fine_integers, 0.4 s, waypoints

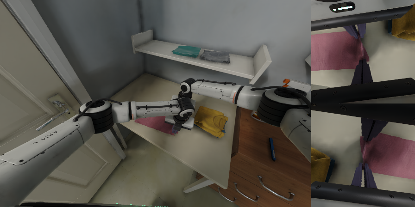R 567 -120 820, 1 5 -100, 28 96 5, 8. L 468 -92 823, 16 1 -99, -27 -96 -5, 2. Base. Head 3 46. Camera 151 4 1375, 70 3 -72, 5 -100 0
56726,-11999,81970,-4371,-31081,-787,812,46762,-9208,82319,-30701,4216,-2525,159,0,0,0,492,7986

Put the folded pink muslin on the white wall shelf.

56814,-11811,83795,-4370,-31016,-765,472,46883,-9024,84030,-30690,4211,-2517,0,-2,0,-1,506,7984
